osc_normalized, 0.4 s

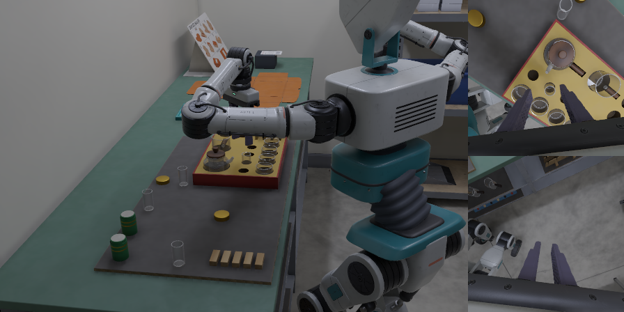R 405 -377 183, 0 0 -100, 25 -97 0, 24. L 384 252 143, 0 -1 -100, 100 3 0, 60. Base. Camera -924 1153 802, 76 -50 -41, -56 -82 -3

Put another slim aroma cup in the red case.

[0.000, 0.000, 0.000, 0.000, 0.000, 0.000, 0.63, 0.192, 0.507, 0.077, -0.008, -0.003, -0.324, 0.34, 0.000, 0.000, 0.000]
